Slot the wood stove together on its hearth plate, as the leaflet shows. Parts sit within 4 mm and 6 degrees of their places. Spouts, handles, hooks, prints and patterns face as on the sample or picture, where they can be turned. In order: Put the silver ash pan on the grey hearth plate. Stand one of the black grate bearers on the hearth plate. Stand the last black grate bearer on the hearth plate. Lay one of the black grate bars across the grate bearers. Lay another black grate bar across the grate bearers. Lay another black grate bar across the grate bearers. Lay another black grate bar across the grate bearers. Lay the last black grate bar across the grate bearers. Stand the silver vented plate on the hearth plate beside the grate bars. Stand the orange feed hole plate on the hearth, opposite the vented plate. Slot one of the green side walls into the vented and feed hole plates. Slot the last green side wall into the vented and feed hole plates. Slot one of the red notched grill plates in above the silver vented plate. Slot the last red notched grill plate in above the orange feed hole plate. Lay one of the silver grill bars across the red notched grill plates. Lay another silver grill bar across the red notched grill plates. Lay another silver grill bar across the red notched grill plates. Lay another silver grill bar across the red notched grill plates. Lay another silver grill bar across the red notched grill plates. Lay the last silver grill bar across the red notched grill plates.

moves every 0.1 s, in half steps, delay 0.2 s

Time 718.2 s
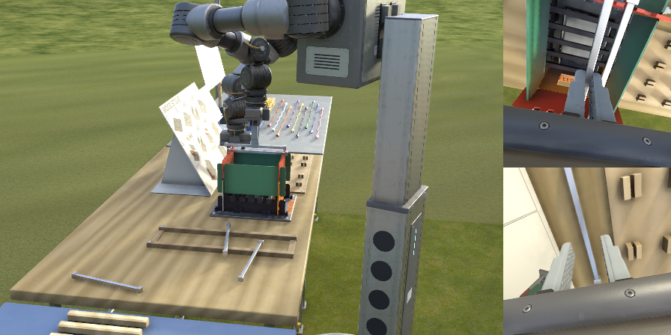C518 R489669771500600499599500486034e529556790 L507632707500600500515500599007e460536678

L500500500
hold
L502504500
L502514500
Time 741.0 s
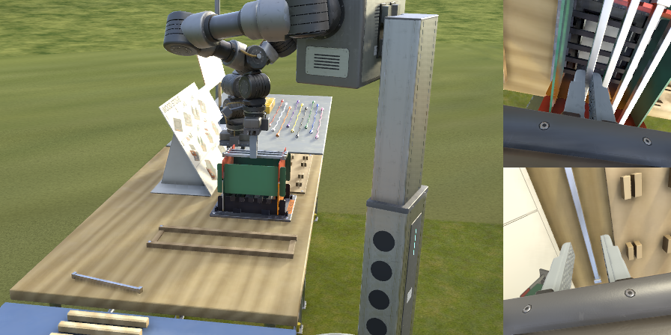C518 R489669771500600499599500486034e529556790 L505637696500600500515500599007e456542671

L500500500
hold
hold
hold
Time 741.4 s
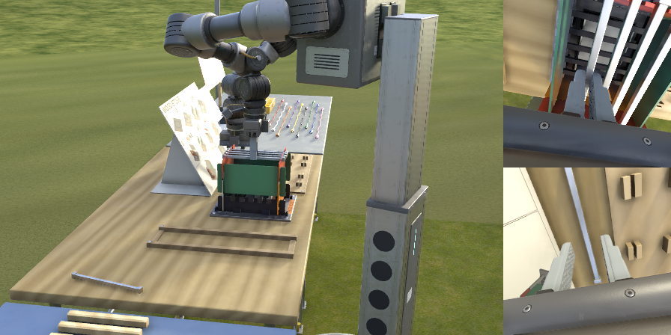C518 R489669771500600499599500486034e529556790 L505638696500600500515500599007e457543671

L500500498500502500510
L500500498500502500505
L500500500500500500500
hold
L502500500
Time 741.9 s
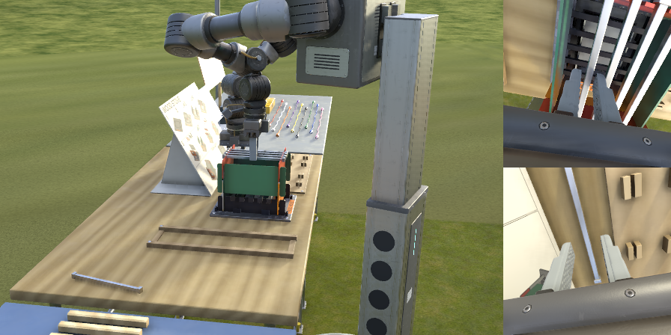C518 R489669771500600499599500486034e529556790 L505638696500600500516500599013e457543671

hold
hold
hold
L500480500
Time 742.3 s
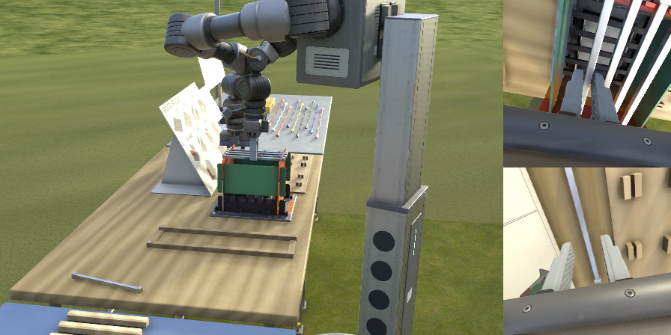C518 R489669771500600499599500486034e529556790 L505638696500600500515500599012e457543672

L498462496
L483452477500502500500e479454481
L465460452500502500503e465458454
L446480425500504500500e452470420
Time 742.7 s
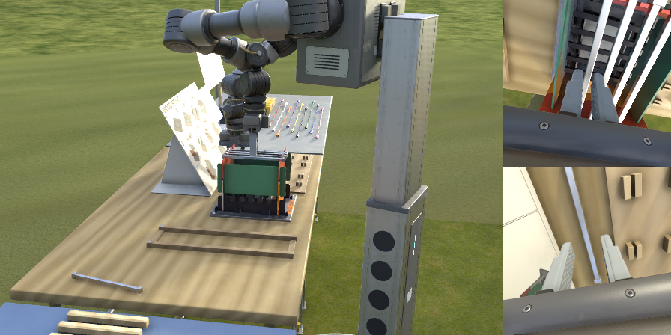C518 R489669771500600499599500486034e529556790 L505633696500600500515500599012e456540672

L433502409500504500505e446494391
L429520402500504500500e449512371
L431530404500506500500e456518362
L433532405498506500500
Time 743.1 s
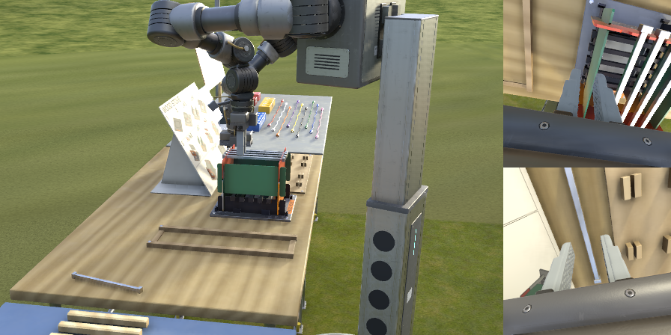C518 R489669771500600499599500486034e529556790 L494630681500600500518500598017e448534657

L433534405498506500503
L433534407500504500500
L431534406500504500500
L431534406500504500500
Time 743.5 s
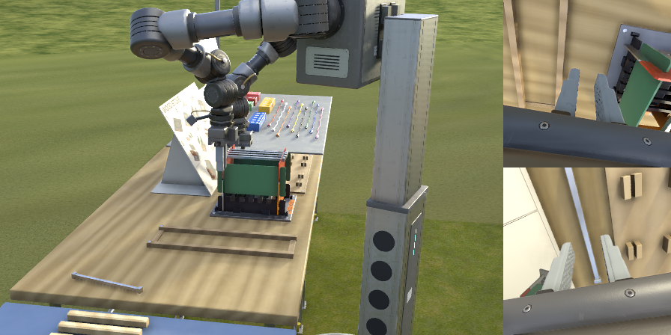C518 R489669771500600499599500486034e529556790 L481637661500600500522500598020e441538629

L433532407500506500504e521498371
L433532409500506500500
L433532409500506502500e538508384
L435534407500506502500
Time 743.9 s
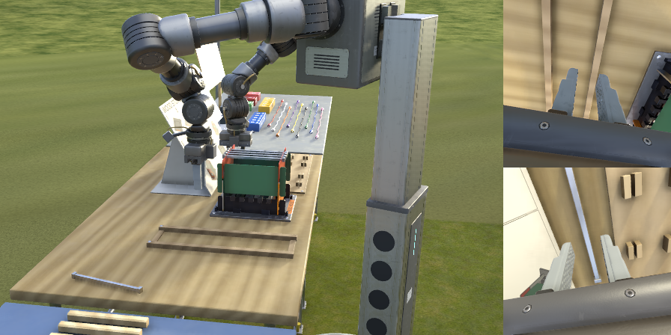C518 R489669771500600500599500486034e529556790 L467644642500600500525500597024e444540600

L433534405500506500503
L431532406
L431532406500504500500
L431532408500506502500
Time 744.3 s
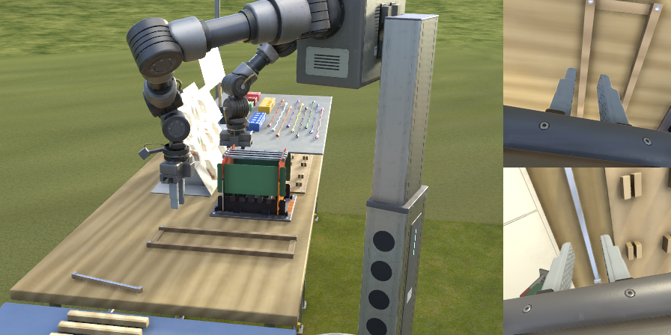C518 R489669771500600500599500486034e529556790 L453651623501600500528500596027e451541579

L433534409500506502503
L431534408500506502500
L431534406
L433532407500504500500
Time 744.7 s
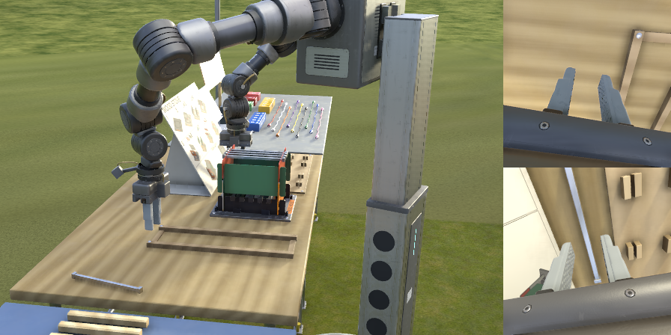C518 R489669771500600499599500486034e529556790 L440658605500600500532500595030e457541569

L433532407500506500503
L437528417
L446526427500504502500
L459520442
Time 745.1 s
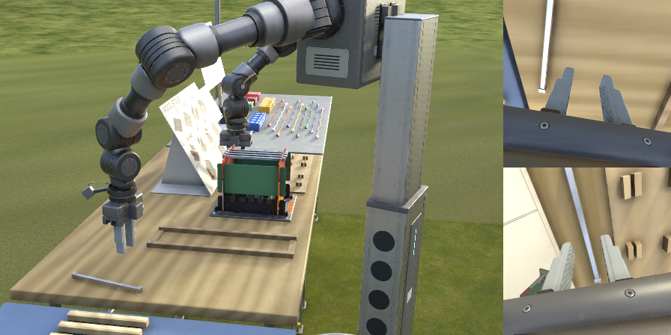C518 R489669771500600500599500486034e529556790 L426664586501600500535499594033e459544568

L470514458498502502500
L483508477
L494502492
L500500500500500500500
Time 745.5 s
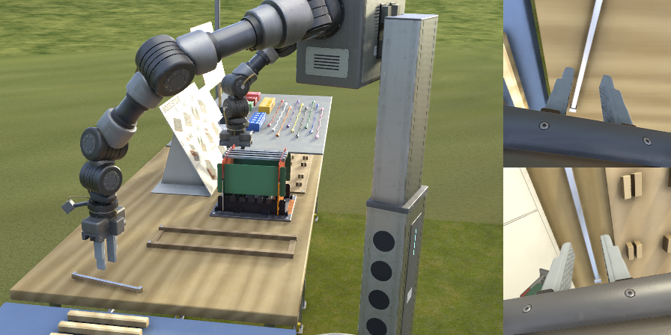C518 R489669771500600500599500486034e529556790 L418668575500600500536500593033e458549571

hold
hold
L500520500500500500493
L500538502500500500491
L500548502
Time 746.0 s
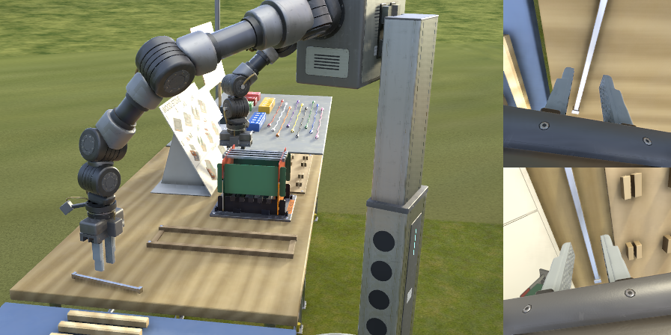C518 R489669771500600500599500486034e529556790 L418668574500600500537500593033e458550571

L500542502
L500534500
L502524500
L502514500
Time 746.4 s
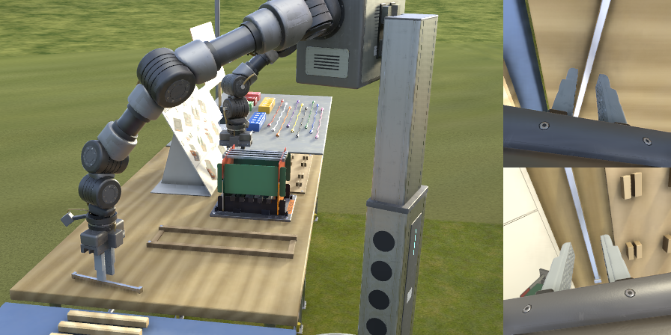C518 R489669771500600499599500486034e529556790 L418677575500600500537500593024e457557576

hold
hold
L500498500500500500476
hold
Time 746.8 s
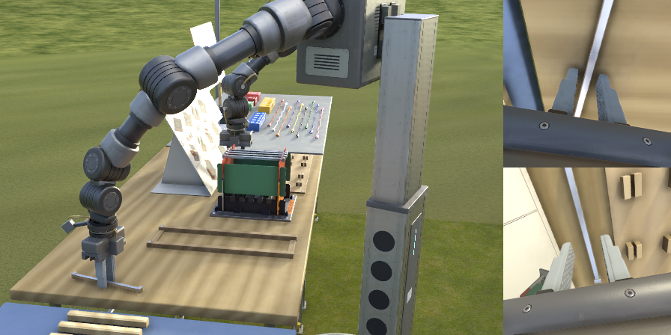C518 R489669771500600500599500486034e529556790 L418680574500600500537500593024e458560578

hold
L500500500
hold
hold
hold
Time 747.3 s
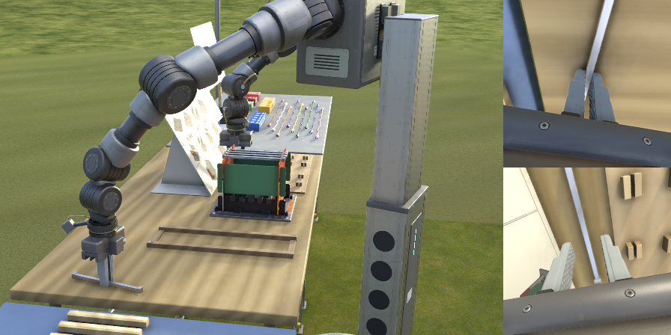C518 R489669771500600500599500486034e529556790 L418680574500600500536500593007e458560578

hold
L500482500
L502462502
L513442515
L528436537500498500500
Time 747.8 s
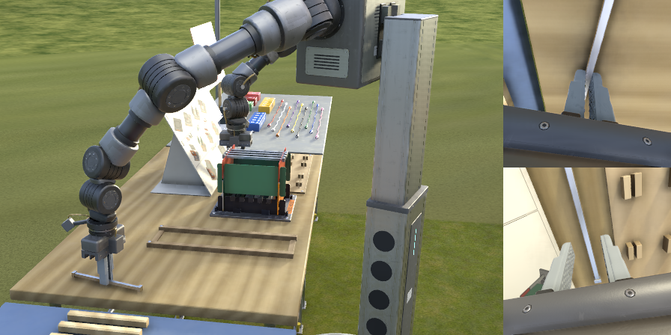C518 R489669771500600500599500486034e529556790 L418678574500600500537500593007e458559578

L545442560500496500500
L558452579
L567460589500496498500
L569462592500494498500
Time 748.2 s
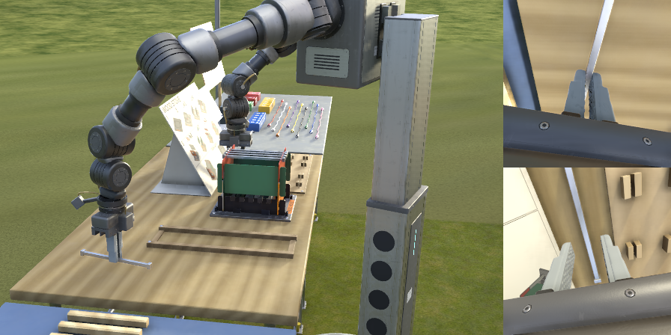C518 R489669771500600500599500486034e529556790 L424667583499600500535501594007e459548569

L571464592e494482502
L571464592502496500500e490484509
L569462592502494500500
L571464592
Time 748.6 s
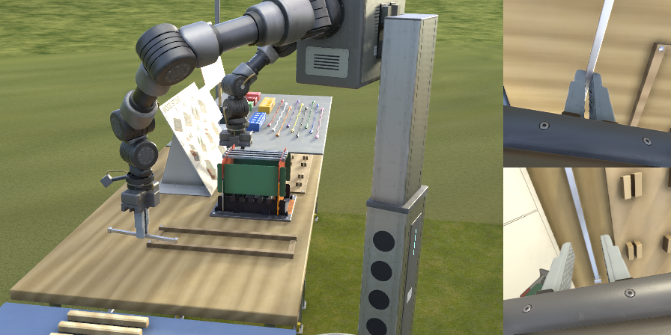C518 R489669771500600500599500486034e529556790 L438659601499600500532501595007e459543567

L569464590500496498500
L569464590500494498500
L567462593
L569464592500496500500e462504576
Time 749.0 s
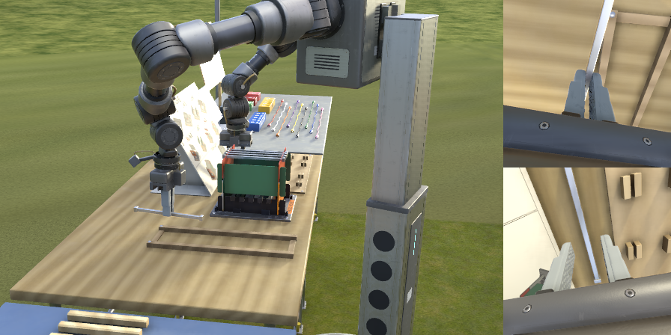C518 R489669771500600500599500486034e529556790 L451652620499600500529500596007e456542571

L569462592500494500500e459500592
L569464588
L569464590500494498500
L571464592500494498500
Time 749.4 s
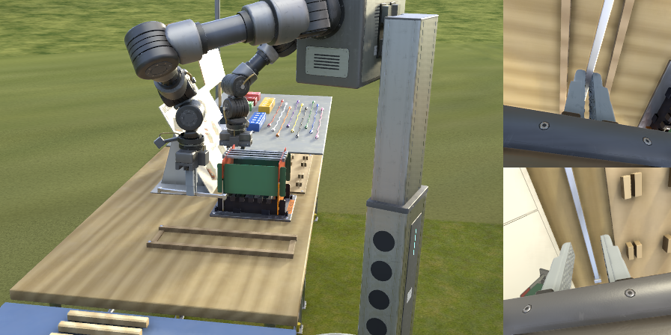C518 R489669771500600500599500486034e529556790 L465644638499600500525500597007e449543586

L569462590500494500500
L571462592500496500500e484488653
L569464590500496500500e497466668
L569464590500494500500e509462666
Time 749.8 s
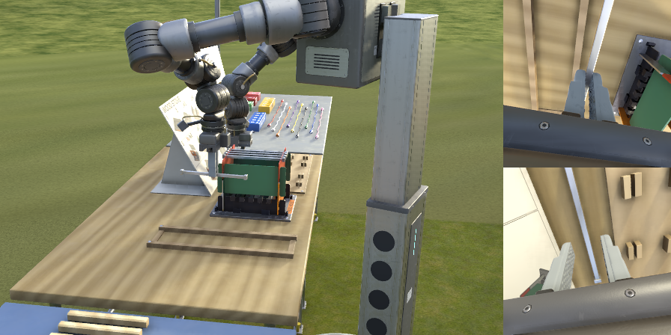C518 R489669771500600500599500486034e529556790 L479637656500600500522500598007e443544611

L571466592500494500500e525466661
L571474592500494498500e538460654
L565492585500494498500e547474634
L558506577
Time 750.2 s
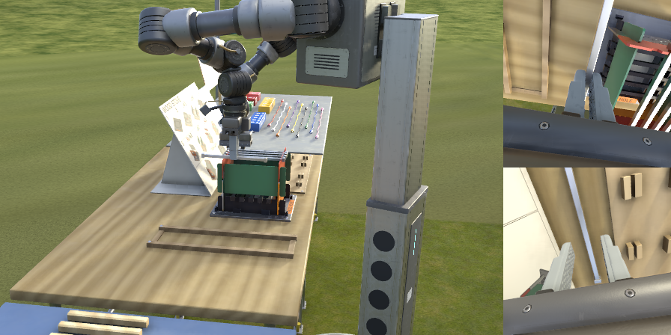C518 R489669771500600499599500486034e529556790 L493630675499600500518500598007e444538644

L547512560500496500500
L530510538
L515506519
hold
